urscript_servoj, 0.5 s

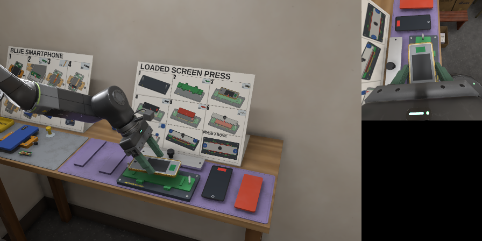R joints 6 26 98 -39 49 90, 528 -203 73, 18 -49 -85, -94 -33 0, 71. Torso joints 287. Base. Camera -33 -709 677, 69 50 -52, 57 -82 -3
servoj([0.0991, 0.4499, 1.7143, -0.6824, 0.8467, 1.5630])
rq_move(92)
set_torso([0.287])
set_base([0.000, 0.000, 0.0000])

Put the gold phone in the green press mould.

servoj([0.1118, 0.5085, 1.7188, -0.7251, 0.8387, 1.6762])
rq_move(115)
set_base([0.000, 0.000, 0.0001])
